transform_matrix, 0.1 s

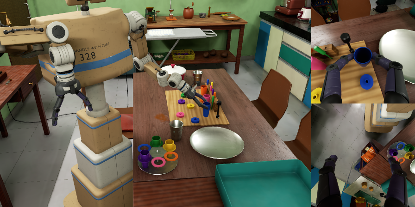R 309 -268 361, 0 0 -100, 0 100 0, 126, tips 0 -74 146, 0 74 147. L 348 507 119, 63 47 -62, 60 -80 0, 38, tips 0 27 145, 0 -27 146. Base. Camera 1178 -628 882, -65 59 -48, 68 74 -2
right matrix: -1.000 0.001 -0.002 0.309 0.001 1.000 0.000 -0.268 0.002 0.000 -1.000 0.361; gripper: 0.126; thumb: 0.000 -0.074 0.146; index: 0.000 0.074 0.147
left matrix: 0.492 0.602 0.629 0.348 0.373 -0.799 0.472 0.507 0.787 0.002 -0.617 0.119; gripper: 0.038; thumb: 0.000 0.027 0.145; index: 0.000 -0.027 0.146
base: 0.000 0.000 0.000

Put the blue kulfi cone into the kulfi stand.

right matrix: -1.000 0.001 -0.001 0.309 0.001 1.000 0.000 -0.269 0.001 0.000 -1.000 0.361
left matrix: 0.546 0.472 0.692 0.361 0.292 -0.882 0.371 0.481 0.785 -0.001 -0.619 0.132; gripper: 0.023; thumb: 0.000 0.014 0.142; index: 0.000 -0.008 0.140
